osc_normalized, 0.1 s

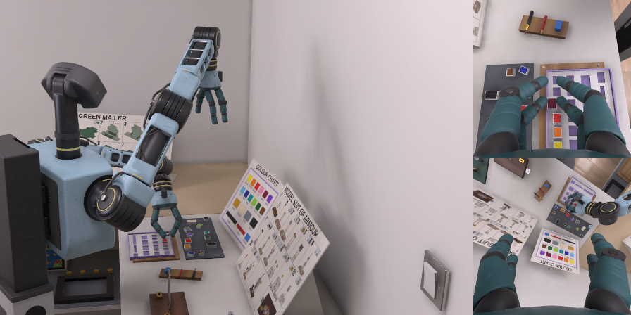R 472 -33 464, 0 0 -100, 0 100 0, 112, tips 19 -66 131, 19 66 131, -19 66 131, -19 -66 131. L 402 71 64, -21 -50 -84, -87 49 -8, 11, tips 19 14 131, 19 -13 131, -19 -15 132, -19 15 132. Base. Camera -627 -1516 931, 60 73 -31, 78 -63 2

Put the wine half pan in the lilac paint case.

[0.000, 0.000, 0.000, 0.000, 0.000, 0.000, -1.00, 0.000, 0.000, 0.000, 0.000, 0.000, 0.000, 0.000, 0.000, 0.000, 0.000, 0.000, 0.000, -0.005, -0.001, -0.008, -0.003, 0.009, 0.003, 0.80, 0.000, 0.000, 0.000, 0.000, 0.000, 0.000, 0.000, 0.009, -0.002, 0.000, 0.000, 0.000, 0.000, 0.000, 0.000]
